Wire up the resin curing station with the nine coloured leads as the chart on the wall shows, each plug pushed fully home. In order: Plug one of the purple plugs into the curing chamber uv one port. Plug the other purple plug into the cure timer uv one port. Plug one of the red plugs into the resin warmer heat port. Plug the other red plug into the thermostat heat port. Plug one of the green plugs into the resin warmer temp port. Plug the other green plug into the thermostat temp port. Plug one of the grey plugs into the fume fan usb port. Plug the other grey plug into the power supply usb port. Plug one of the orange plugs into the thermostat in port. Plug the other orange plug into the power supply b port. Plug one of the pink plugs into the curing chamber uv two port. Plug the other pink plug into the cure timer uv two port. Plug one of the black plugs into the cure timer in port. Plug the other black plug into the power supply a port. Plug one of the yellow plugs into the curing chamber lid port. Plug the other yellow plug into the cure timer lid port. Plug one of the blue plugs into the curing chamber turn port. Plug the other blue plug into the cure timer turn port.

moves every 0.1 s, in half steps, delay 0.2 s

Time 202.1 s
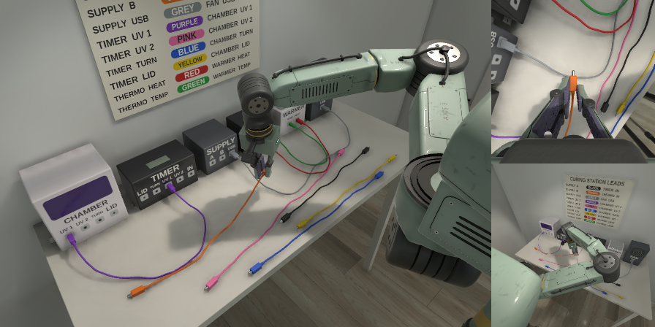C540 R509638414507598519593500464011e595571405

R504500563501440502500e526518494
R503504562501440502500e523524497
R503508562500442500500
R504514563502442499500
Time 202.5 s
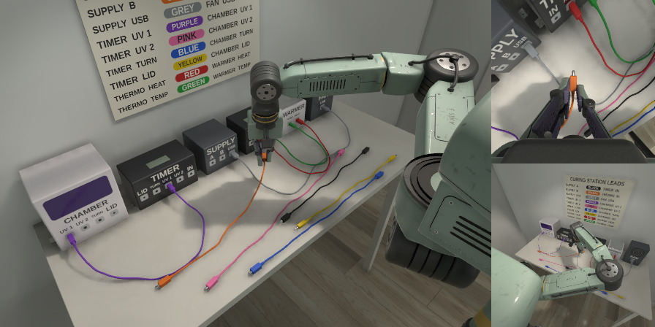C540 R510638428499598520600500507011e601575405

R504518563503442500500
R501528558501448502500e505532503
R497540554500458500500
R494536538502474499500
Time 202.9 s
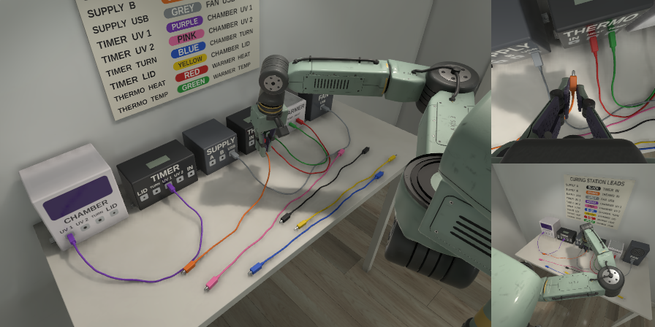C540 R511641441491598518588500547011e604582405

R495518517503488500500
hold
hold
hold
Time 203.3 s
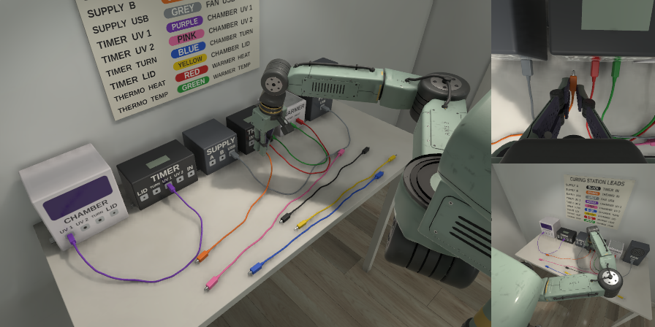C540 R510647449487598516576500565011e602588407

R492500512
R483500521
R482500522
R485500520
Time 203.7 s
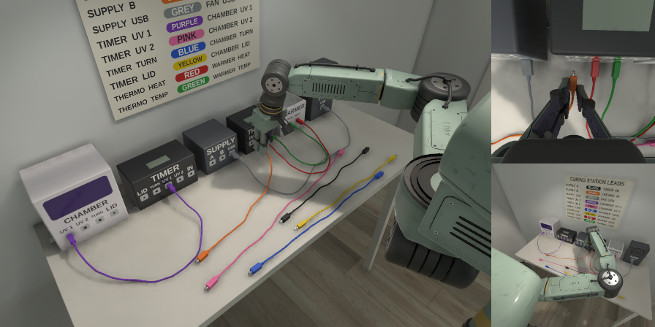C540 R510647450487598516576500565011e602588407

R487500518501500502500
R483500521
hold
R492500509504502502500
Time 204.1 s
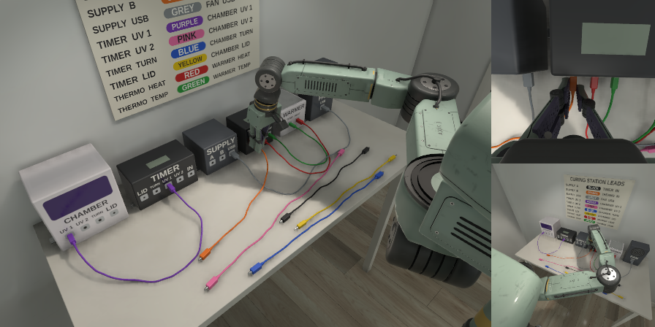C540 R507647453487598515576500565011e598589409

R497500502
R503500498502500503500e513494494
R505500496
R502500496500500500500
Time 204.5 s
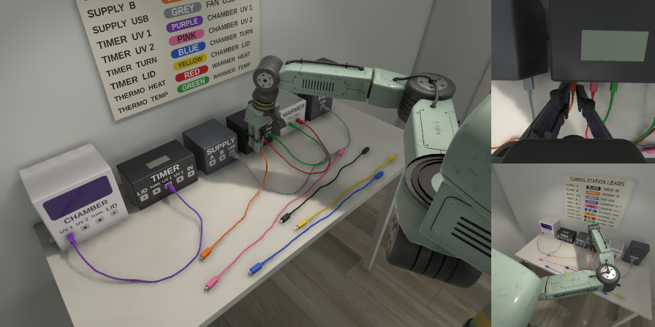C540 R506647454487598515576499565011e597589409

R502500496
hold
R502500496499500498511
hold
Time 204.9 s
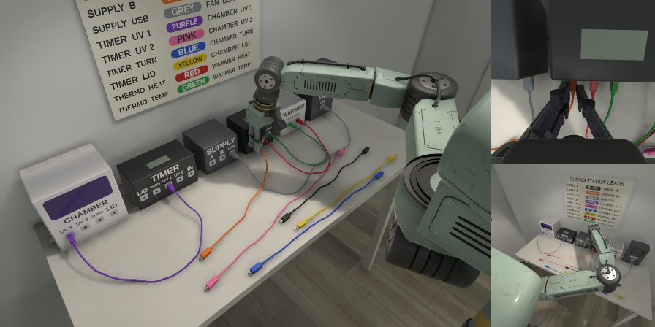C540 R506647454486598516576500565011e597588409

hold
hold
R500496500
R502480499
